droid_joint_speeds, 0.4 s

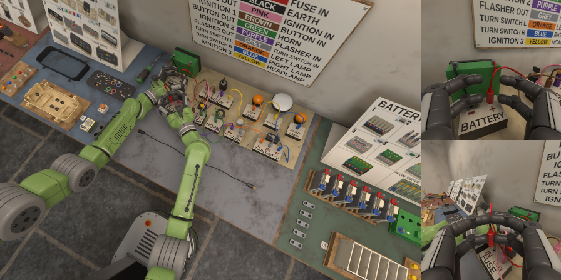R joints -14 8 32 54 94 -47 21, 685 118 143, 59 81 -4, 81 -59 -1, 0, tips 18 -7 131, 18 5 131, -18 11 130, -18 -12 130. L joints 4 37 -5 46 118 -28 -17, 831 159 72, 95 -31 -4, -31 -95 -1, 24, tips 18 20 130, 18 -20 130, -18 -20 131, -18 19 131. Torso joints 716. Base. Camera 393 -211 790, 29 16 -94, 46 -89 -1

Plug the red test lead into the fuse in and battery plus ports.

[-0.12, 0.49, -0.34, -0.34, 0.18, 0.17, -0.35, 1.00, 0.000, 0.000, 0.000, 0.000, 0.000, 0.000, 0.000, 0.000, 0.000, 0.000, 0.000, 0.000, 0.28, -0.48, 0.44, 0.44, -0.85, -0.25, 1.06, 0.82, 0.000, 0.000, 0.000, 0.000, 0.002, -0.002, 0.000, 0.004, 0.000, 0.000, 0.000, 0.000, 0.000, 0.000, 0.000, 0.000]
